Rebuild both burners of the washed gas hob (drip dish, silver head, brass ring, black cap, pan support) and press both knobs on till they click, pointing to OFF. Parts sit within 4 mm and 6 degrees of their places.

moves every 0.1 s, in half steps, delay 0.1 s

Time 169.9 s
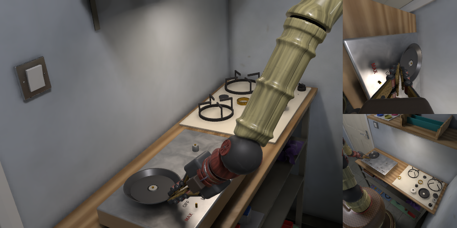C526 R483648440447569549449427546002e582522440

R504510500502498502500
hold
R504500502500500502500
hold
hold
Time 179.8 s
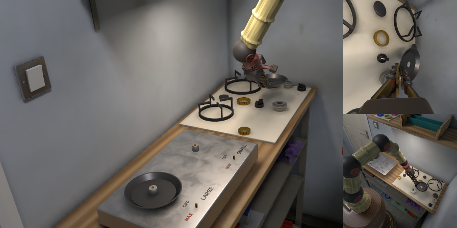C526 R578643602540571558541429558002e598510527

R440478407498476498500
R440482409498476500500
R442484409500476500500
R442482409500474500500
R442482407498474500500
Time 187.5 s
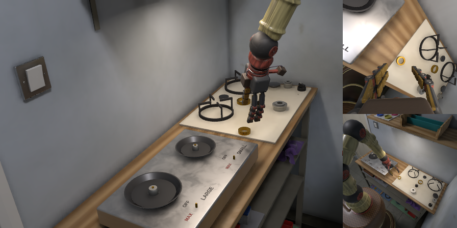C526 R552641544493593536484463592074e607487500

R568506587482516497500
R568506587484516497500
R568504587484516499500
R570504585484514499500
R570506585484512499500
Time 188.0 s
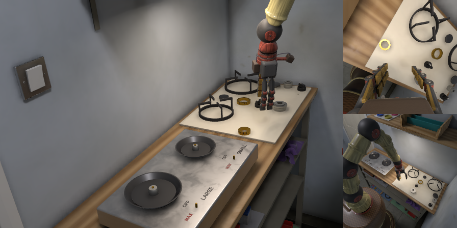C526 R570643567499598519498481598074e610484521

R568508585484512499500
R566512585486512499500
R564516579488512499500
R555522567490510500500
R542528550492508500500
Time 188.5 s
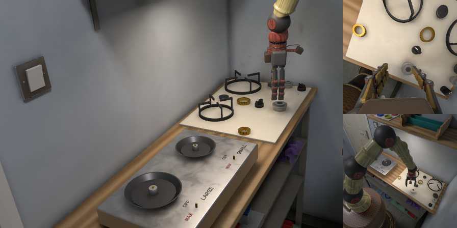C526 R587647590500600504509496599074e618489541

R525528527496504500500
R510524508
R502512498
hold
hold
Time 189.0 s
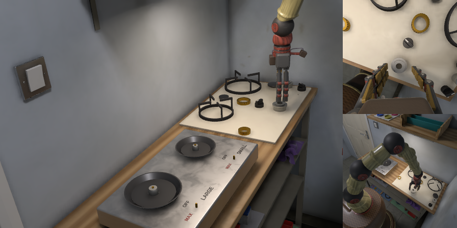C526 R593654598500600500513501599074e619495550

hold
hold
R498496496
R498496494
hold
hold
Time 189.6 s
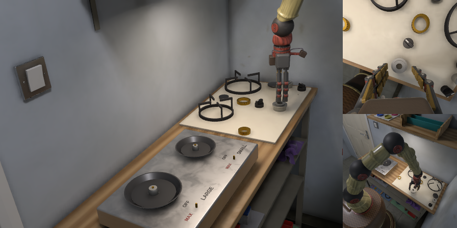C526 R593653598500600500513500599074e619495549

hold
R500512496
R498528494
R498538494
R498536498
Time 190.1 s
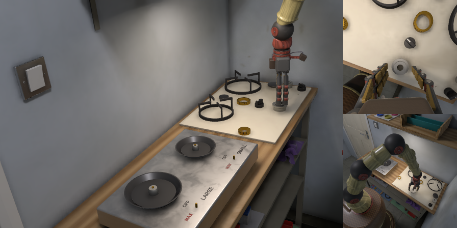C526 R593658597500600500513500599074e618497551

R500528496
R502518496
R502506498
hold
hold
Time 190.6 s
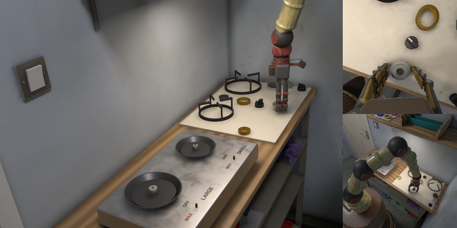C526 R593664597500600500513500599074e616502554

R500496496500500500480
hold
hold
hold
hold
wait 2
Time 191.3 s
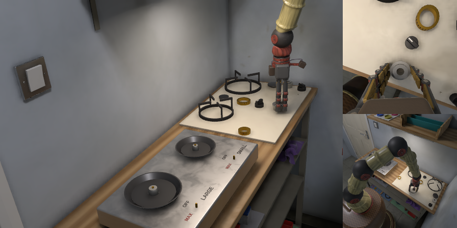C526 R593664597500600500513500599060e616502554

hold
hold
R500498498500500500493
R500498498500500500504
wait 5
R498476494
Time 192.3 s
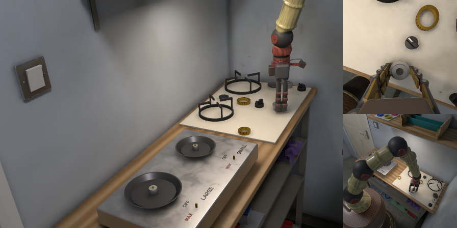C526 R593664597500600500513500599059e616502554

R491454486
R470440464
R449440439
R434452423
R426466416
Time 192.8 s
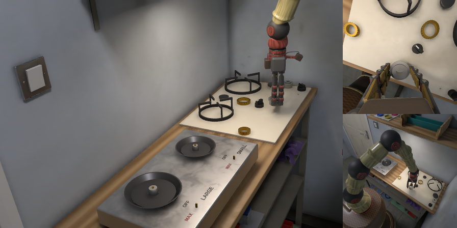C526 R585652588500600501513499599059e615494545

R426478414
R426482414
R426484414
R426484414
R426484414
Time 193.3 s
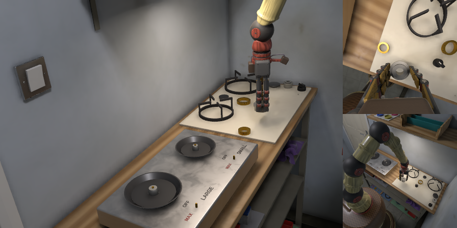C526 R565648565501600501513499599059e606489530

R424486414
R424486414
R424486414
R426484414
R426486414
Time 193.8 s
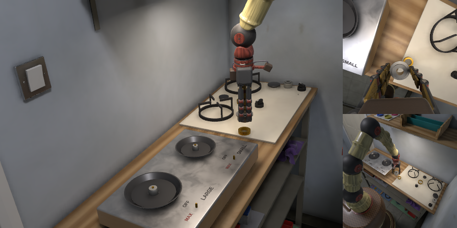C526 R545644542501600501513499599059e596488516

R424486416
R426486416
R426484416
R426484416
R424484416
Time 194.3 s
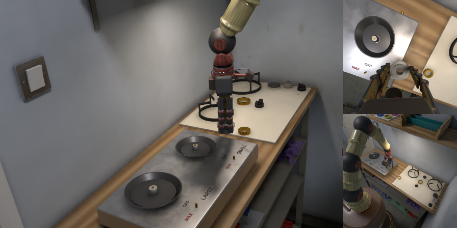C526 R525641519501600501513499599059e588490502

R426486416
R426484416
R426486416
R424484416
R426484416
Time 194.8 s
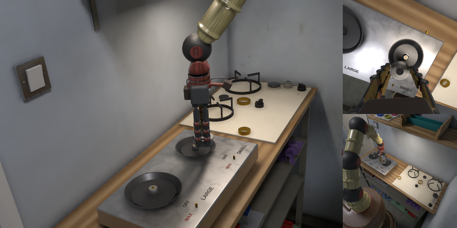C526 R504638496501600501513499599059e579494490

R428484416
R428486416
R426486416
R426488416
R428490416
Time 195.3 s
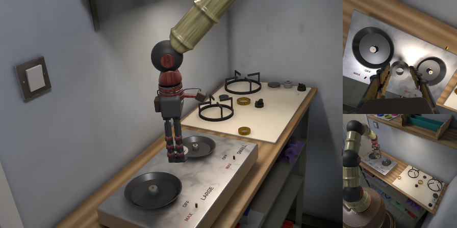C526 R484635474501600500513499599059e570503478

R432494419
R439502429
R451512444
R473520469
R490520490
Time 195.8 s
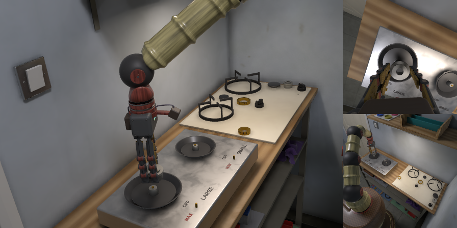C526 R467637454501600500513499599059e560517468

R502510500
hold
R504496500
hold
hold
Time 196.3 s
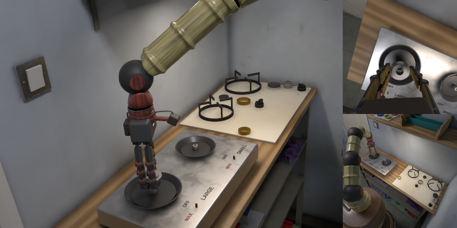C526 R467640454500600500513500599059e559520467

hold
R506494504
hold
hold
hold
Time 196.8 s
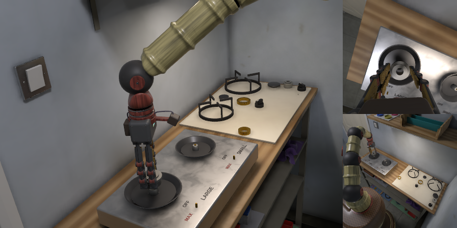C526 R467640454500600500513500599059e559520467

hold
R504508500
R506522500
R506530500500498500500
R504524502
R506516502
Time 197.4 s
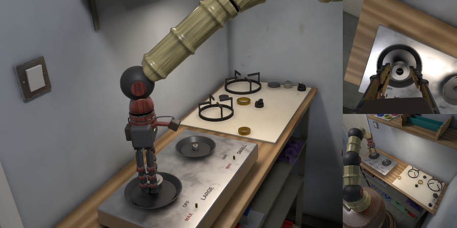C526 R467645454500600500513500599059e558522467

R506510502
hold
R504498502
hold
hold
R504496502500500500513
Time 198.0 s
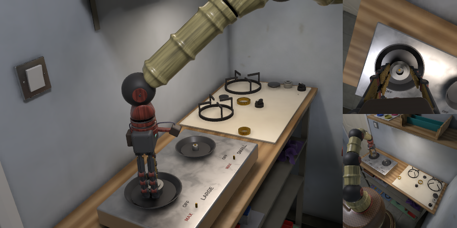C526 R467648454500600500512500599059e557524467

hold
hold
hold
hold
hold
hold
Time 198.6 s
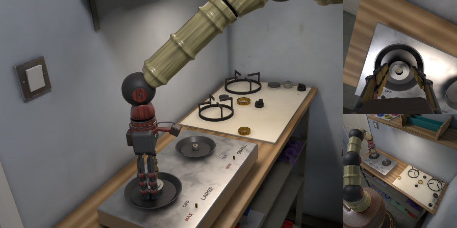C526 R467648454500600500512500599072e557524467

hold
R504474500
R504450502
R510420510
R523412525500502500500
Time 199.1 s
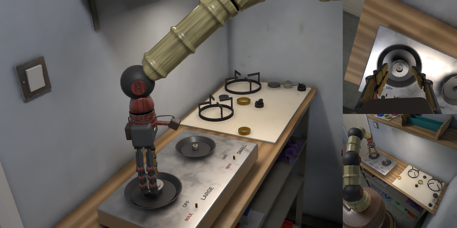C526 R467641454500600500512500599072e558521467

R538420550
R557446573500502500488
R568470585500504500500
R570486589
R570498589502504498500
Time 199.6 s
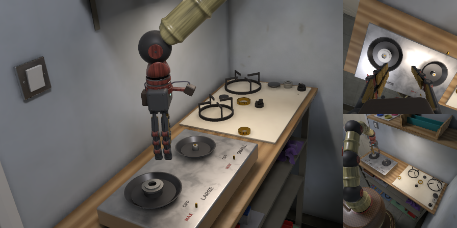C526 R480627471499600499515501599072e569503475

R570502587
R570504587502502498500
R572504590500504498500
R572506590
R572506590502504500500
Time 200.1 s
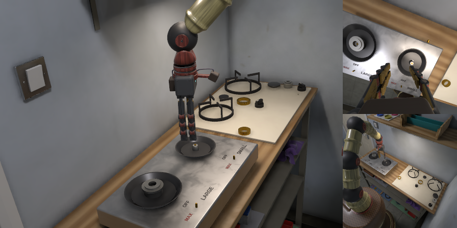C526 R498629495500600499517501598060e579494487

R570506589502504500500
R570504587
R570506587500504498500
R570506589
R572506590502504500500
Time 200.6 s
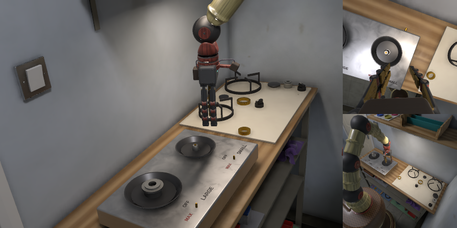C526 R516631519499600499521501598060e588489499

R572506590502504500500
R570504587502504498500
R570506589502504498500
R570508589502504500500
R570506589502504500500
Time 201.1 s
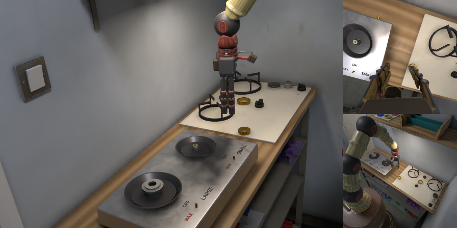C526 R534634543499600500524501597060e596487510

R570506589
R572506588502504498500
R570506587
R570506589502504500500
R570508589502504500500
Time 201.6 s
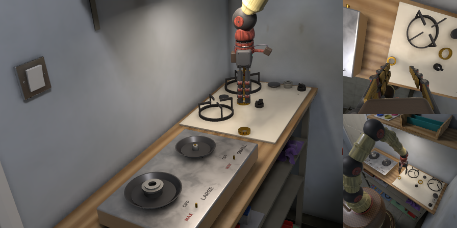C526 R552636567499600500527500596060e604487523

R570508589502504498500
R570506589502504498500
R568506589502504500500
R568506589502504500500
R570506587502504498500
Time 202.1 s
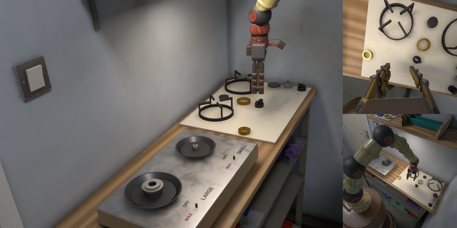C526 R571639591499600500531501595060e612490536

R568506587502504498500
R568506587502504498500
R568506587
R568506587502504500500
R568506587502504500500
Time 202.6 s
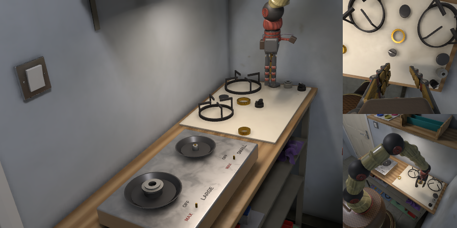C526 R589642615499600500534500594060e621495549

R568506587
R568508585502502498500
R566510585502504498500
R566512585
R564516581502504500500
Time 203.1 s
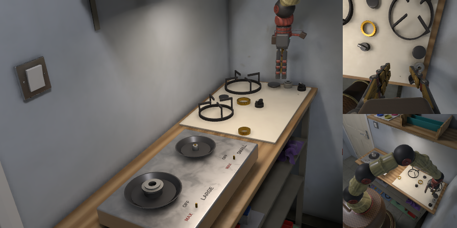C526 R607645639499600500537501593060e630505563

R555522569
R543526554
R525528529
R510524508
R500512498
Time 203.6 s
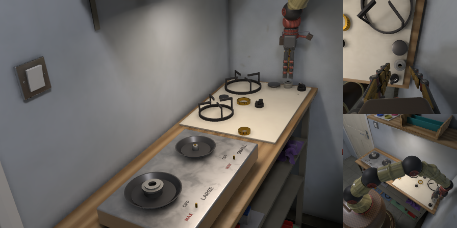C526 R618652654499600500538501593060e636516574

hold
hold
hold
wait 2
R498496496
R498496494
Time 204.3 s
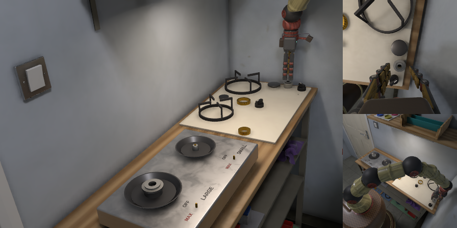C526 R618654654499600500538500593060e636517574

R498496494
hold
hold
R500510496
R500526496
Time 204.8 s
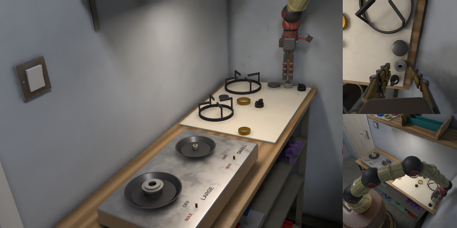C526 R618654654499600500538500593060e636517574

R500536496
R500536498500502498500
R500526498
R500518496500500500500
hold
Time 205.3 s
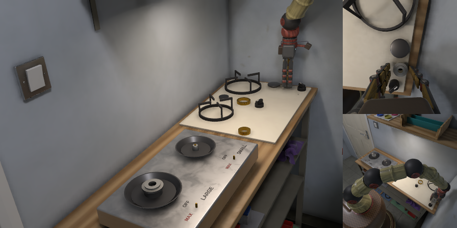C526 R618663654500600500539500592060e635523577

hold
R500496498
R500498498500500500480
hold
hold
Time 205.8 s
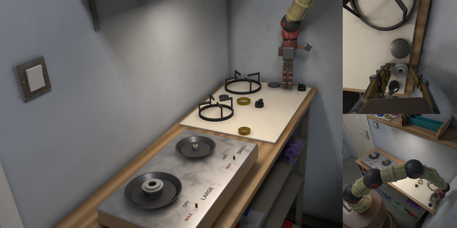C526 R618664654500600500538500592060e635524577

hold
hold
hold
hold
hold
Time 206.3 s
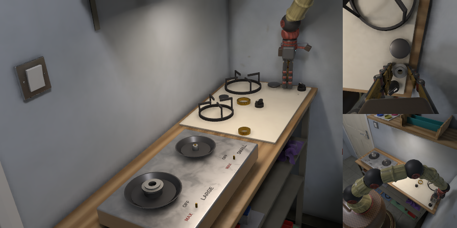C526 R618664654500600500538500592045e635524577

hold
R502496496500500500494
hold
hold
R500496498
hold
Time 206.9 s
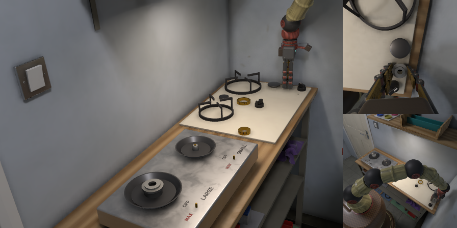C526 R618664654500600500538500592044e635524577

hold
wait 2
R498474494
R491452486
R472438463
R451442436
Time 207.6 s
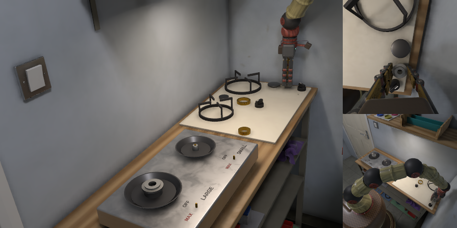C526 R617659653500600500538500592044e634520575

R438452419
R432464413
R430476411
R430482413
R430486411
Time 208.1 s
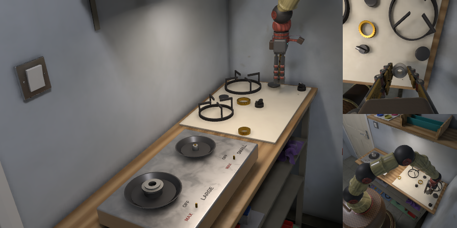C526 R601649633500600501538499592044e626506562

R430484411
R430484409
R430484409
R430484411
R430484411
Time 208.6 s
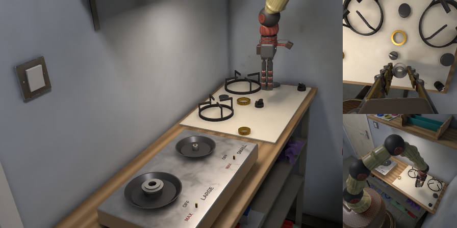C526 R582646609500600500538499592044e617498549

R430484411
R430486411
R430486411
R428484410
R428484410
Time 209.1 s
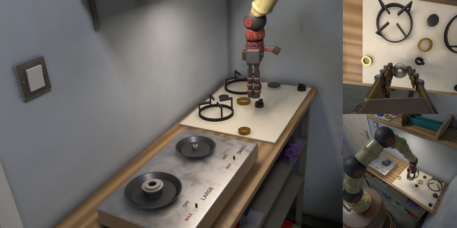C526 R563643585501600500538499592044e608493535

R430486411
R430486411
R430484413500500502500
R430484413
R430486411
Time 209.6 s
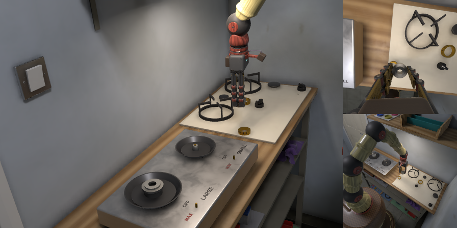C526 R544639562500600501539499592044e600491522

R430486413
R430486415
R430484415
R430484413
R430484413
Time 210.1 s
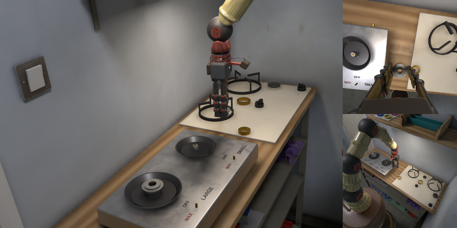C526 R525637538500600501539499592044e592491509

R430488413
R430492415
R434496417
R441504427
R455512442
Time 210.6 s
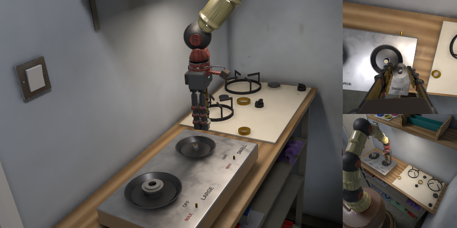C526 R506635514500600501539499592044e582495497

R474520467
R491520488
R500514498
hold
hold
